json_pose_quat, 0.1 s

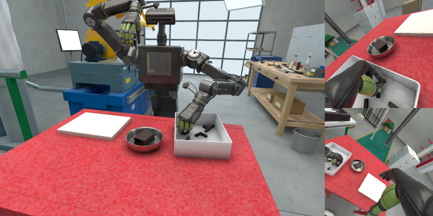R 357 -57 390, 0 0 -100, 100 0 0, 96, tips 15 -12 123, 21 106 124, 4 106 125, -13 107 122, -28 104 102. L 521 213 23, -9 -18 -98, -88 47 0, 0, tips 15 -37 124, 17 -57 125, 6 -44 65, -10 -41 57, -22 -40 52. Camera 1216 278 399, -91 -20 -36, -22 97 1
{"right": {"position": [0.357, -0.057, 0.390], "rotation": [0.000, -0.707, -0.707, 0.001], "gripper": 0.096, "thumb": [0.015, -0.012, 0.123], "index": [0.021, 0.106, 0.124], "middle": [0.004, 0.106, 0.125], "ring": [-0.013, 0.107, 0.122], "little": [-0.028, 0.104, 0.102]}, "left": {"position": [0.521, 0.213, 0.023], "rotation": [0.087, 0.511, -0.854, 0.053], "gripper": 0.000, "thumb": [0.015, -0.037, 0.124], "index": [0.017, -0.057, 0.125], "middle": [0.006, -0.044, 0.065], "ring": [-0.010, -0.041, 0.057], "little": [-0.022, -0.040, 0.052]}}

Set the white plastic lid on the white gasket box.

{"left": {"position": [0.533, 0.218, 0.037], "rotation": [0.088, 0.503, -0.858, 0.053], "thumb": [0.016, -0.043, 0.122], "index": [0.017, -0.052, 0.123], "middle": [0.006, -0.044, 0.064], "ring": [-0.010, -0.042, 0.057], "little": [-0.021, -0.041, 0.051]}}
